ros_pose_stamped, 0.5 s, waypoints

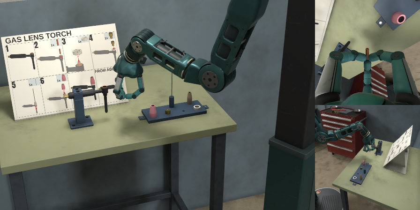R 527 89 961, 9 16 -98, -96 28 -4, 4, tips 0 -12 136, 9 5 136, -8 4 136. Base. Camera -682 1144 1771, 62 -63 -46, -72 -70 -2
pose: {position: {x: 0.5267, y: 0.0890, z: 0.9605}, orientation: {x: -0.599, y: 0.795, z: 0.037, w: 0.086}}
gripper: {position: 0.0045}
thumb: {thumb_x: 0.0000, thumb_y: -0.0117, thumb_z: 0.1357}
index: {index_x: 0.0095, index_y: 0.0055, index_z: 0.1360}
middle: {middle_x: -0.0077, middle_y: 0.0044, middle_z: 0.1356}
base: {forward: 0.0000, left: 0.0000, turn_left: 0.000}

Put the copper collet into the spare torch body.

pose: {position: {x: 0.5485, y: 0.0911, z: 1.0282}, orientation: {x: -0.497, y: 0.834, z: 0.102, w: 0.217}}
gripper: {position: 0.0000}
thumb: {thumb_x: 0.0000, thumb_y: -0.0093, thumb_z: 0.1344}
index: {index_x: 0.0055, index_y: 0.0005, index_z: 0.1320}
middle: {middle_x: -0.0074, middle_y: 0.0033, middle_z: 0.1352}
base: {forward: -0.0001, left: 0.0000, turn_left: 0.000}
